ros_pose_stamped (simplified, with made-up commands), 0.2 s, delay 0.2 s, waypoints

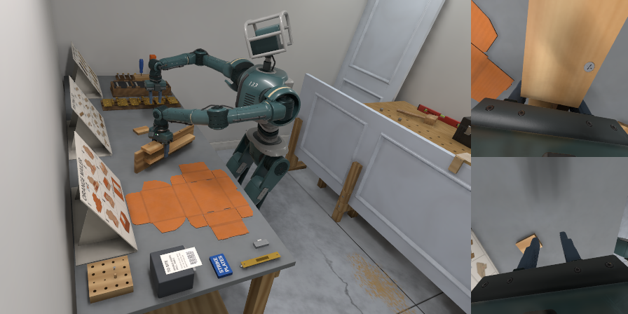R 469 -421 149, 0 -1 -100, -100 -8 0, 40. L 535 -2 61, 0 0 -100, 57 -82 0, 62. Base. Camera 856 1319 889, -42 -75 -52, -90 41 14
right_pose: {position: {x: 0.4695, y: -0.4206, z: 0.1490}, orientation: {x: 0.736, y: -0.677, z: 0.002, w: 0.003}}
right_gripper: {position: 0.0402}
left_pose: {position: {x: 0.5354, y: -0.0020, z: 0.0608}, orientation: {x: 0.955, y: 0.298, z: 0.000, w: 0.002}}
left_gripper: {position: 0.0618}
base: {forward: 0.0000, left: 0.0000, turn_left: 0.000}

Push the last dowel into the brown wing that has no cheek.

right_pose: {position: {x: 0.4690, y: -0.4206, z: 0.1487}, orientation: {x: 0.736, y: -0.677, z: 0.005, w: 0.004}}
left_pose: {position: {x: 0.5180, y: -0.0161, z: 0.0608}, orientation: {x: 0.954, y: 0.300, z: 0.001, w: 0.003}}
base: {forward: 0.0003, left: 0.0005, turn_left: 0.001}
